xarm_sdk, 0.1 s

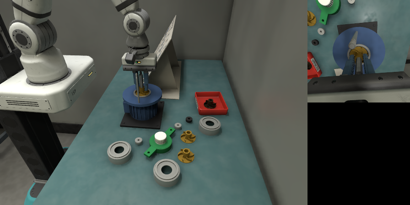R 434 -20 127, 0 0 -100, -100 -1 0, 22. Base. Camera 581 -628 491, -14 81 -57, 99 15 -3
arm.set_servo_cartesian([434.3, -19.8, 127.1, -179.7, 0.1, -89.4])
arm.set_gripper_position(168)
base.move(0.0, 0.0, 0.0)

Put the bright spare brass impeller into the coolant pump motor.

arm.set_servo_cartesian([434.3, -19.7, 126.1, -179.6, 0.1, -89.4])
arm.set_gripper_position(284)
base.move(0.1, 0.0, 0.0)
